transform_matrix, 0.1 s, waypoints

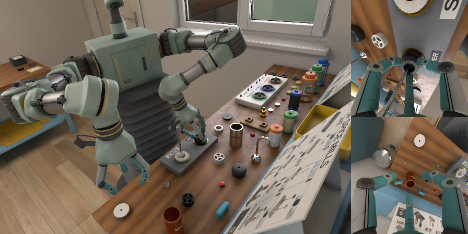R 595 -259 235, 0 0 -100, -27 96 0, 64, tips 0 -40 146, 34 20 147, -34 20 147. L 396 110 61, 29 30 -91, -64 -65 -42, 36, tips 0 26 146, 23 -13 146, -23 -13 146. Base. Camera 1023 -326 680, -73 39 -56, 54 84 -11
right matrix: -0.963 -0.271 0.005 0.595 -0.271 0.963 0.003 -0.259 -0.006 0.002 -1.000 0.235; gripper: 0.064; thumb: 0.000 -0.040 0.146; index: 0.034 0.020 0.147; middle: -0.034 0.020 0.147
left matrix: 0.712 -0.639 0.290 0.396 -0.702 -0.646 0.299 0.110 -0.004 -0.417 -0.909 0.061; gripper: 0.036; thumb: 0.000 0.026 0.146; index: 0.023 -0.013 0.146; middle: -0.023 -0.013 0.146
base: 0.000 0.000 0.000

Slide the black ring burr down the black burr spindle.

right matrix: -0.963 -0.270 0.000 0.595 -0.270 0.963 -0.008 -0.259 0.002 -0.008 -1.000 0.235; index: 0.035 0.020 0.147; middle: -0.035 0.020 0.147
left matrix: 0.718 -0.637 0.282 0.397 -0.696 -0.652 0.299 0.111 -0.007 -0.411 -0.912 0.061; gripper: 0.022; thumb: 0.000 0.020 0.144; index: 0.014 -0.009 0.143; middle: -0.015 -0.008 0.143
base: 0.000 0.001 0.000
